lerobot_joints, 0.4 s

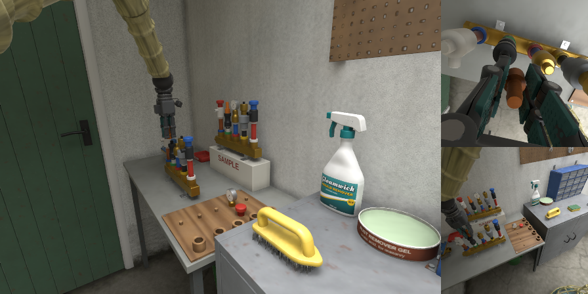R joints 125 -7 11 73 -6 -53 59, 899 -45 236, -1 -1 -100, -69 -73 1, 22. Torso joints 726. Camera 16 -543 449, 92 27 -28, 27 -96 -4
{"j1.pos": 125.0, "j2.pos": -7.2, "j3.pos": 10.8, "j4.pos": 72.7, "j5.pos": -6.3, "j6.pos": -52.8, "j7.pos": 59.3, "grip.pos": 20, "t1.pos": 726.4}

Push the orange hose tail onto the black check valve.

{"j1.pos": 122.5, "j2.pos": -7.3, "j3.pos": 10.7, "j4.pos": 67.6, "j5.pos": -6.7, "j6.pos": -55.0, "j7.pos": 59.0, "grip.pos": 0, "t1.pos": 726.6}
